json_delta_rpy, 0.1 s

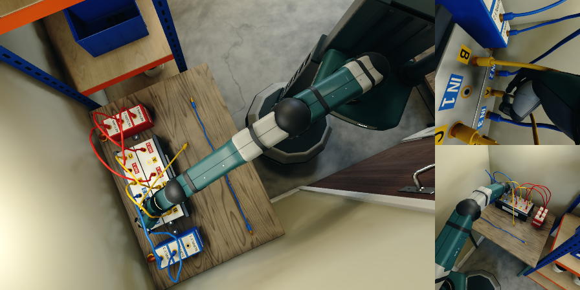R 735 -469 131, 9 -66 -75, 99 15 -1, 0, tips 17 36 106, 19 58 106, 7 44 69. Base. Camera 522 -270 1032, -11 -6 -99, -42 91 -1

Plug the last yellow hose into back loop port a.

{"arm": {"position": {"x": 0.0, "y": 0.4, "z": 1.3}, "grip": 0.16, "thumb": {"thumb_x": -0.3, "thumb_y": -1.1, "thumb_z": 0.6}, "index": {"index_x": -0.1, "index_y": 2.2, "index_z": 0.4}}}
